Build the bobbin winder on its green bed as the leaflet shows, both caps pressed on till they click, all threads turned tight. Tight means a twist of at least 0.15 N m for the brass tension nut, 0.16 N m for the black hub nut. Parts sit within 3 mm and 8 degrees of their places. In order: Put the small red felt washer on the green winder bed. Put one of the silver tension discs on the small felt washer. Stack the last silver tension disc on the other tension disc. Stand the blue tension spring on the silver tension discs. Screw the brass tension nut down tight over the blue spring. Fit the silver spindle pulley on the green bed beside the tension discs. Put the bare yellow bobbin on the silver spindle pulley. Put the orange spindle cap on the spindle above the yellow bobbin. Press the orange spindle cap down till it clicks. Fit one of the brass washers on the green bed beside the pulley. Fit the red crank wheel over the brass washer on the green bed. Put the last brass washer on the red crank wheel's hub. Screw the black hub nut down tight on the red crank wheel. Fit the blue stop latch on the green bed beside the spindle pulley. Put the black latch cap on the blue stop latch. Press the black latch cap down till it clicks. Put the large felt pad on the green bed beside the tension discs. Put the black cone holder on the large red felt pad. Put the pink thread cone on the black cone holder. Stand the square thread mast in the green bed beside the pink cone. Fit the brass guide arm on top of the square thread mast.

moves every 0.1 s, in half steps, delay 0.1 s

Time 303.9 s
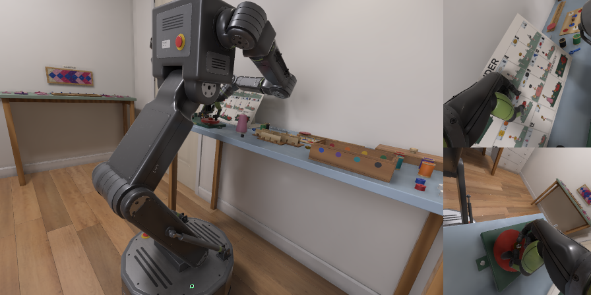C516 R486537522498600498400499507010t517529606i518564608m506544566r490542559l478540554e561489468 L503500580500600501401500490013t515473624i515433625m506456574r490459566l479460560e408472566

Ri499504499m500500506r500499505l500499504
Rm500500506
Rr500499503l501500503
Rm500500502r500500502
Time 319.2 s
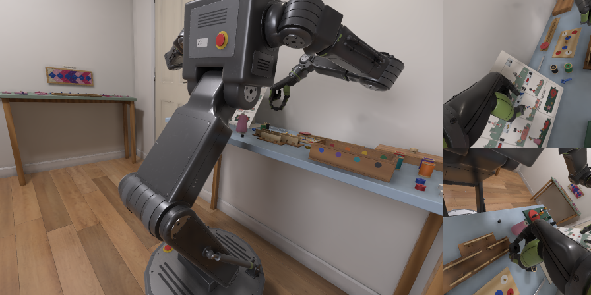C516 R561511481499600499401499515012t514528624i515565626m507545563r490542556l478541551e619475415 L528495553500600501401500490013t515473624i515433625m506456574r490459566l479460560e432468544

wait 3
R501498494
L502496496
hold
hold
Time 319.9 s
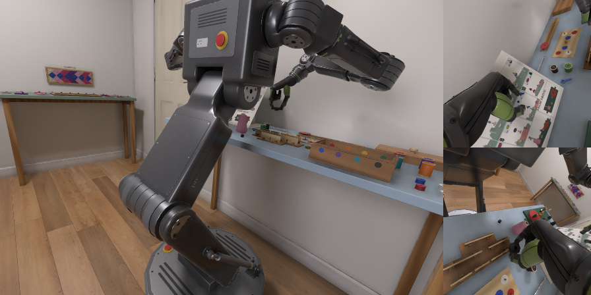C516 R561511480499600499401499515012t514528624i515565626m507545563r490542556l478541551e619475414 L528495553500600500401500490013t515473624i515433625m506456574r490459566l479460560e432468544

hold
B499502501
B498510506
R499498498 B495521512
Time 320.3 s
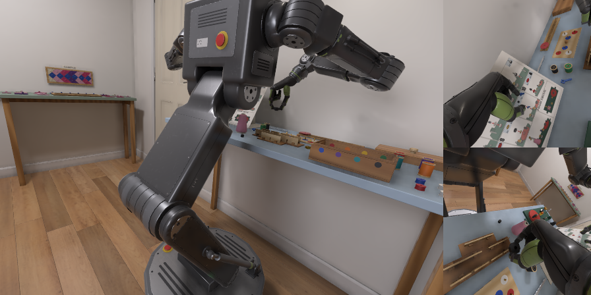C516 R561511480499600499401499515012t514528624i515565626m507545563r490542556l478541551e618475415 L528494553500600501401500490013t515473624i515433625m506456574r490459566l479460560e432468544

B493532518
B490541523
B488548527
B486553530
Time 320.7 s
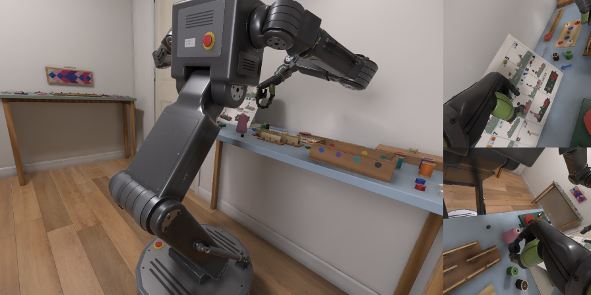C516 R544511492499600499400499508012t514528624i515565626m507545563r490542556l478541551e608475428 L507494563500600501401500484013t515473624i515433625m506456574r490459566l479460560e415467547

L499498496 B486555532
B486556532
B486555531
B487551530
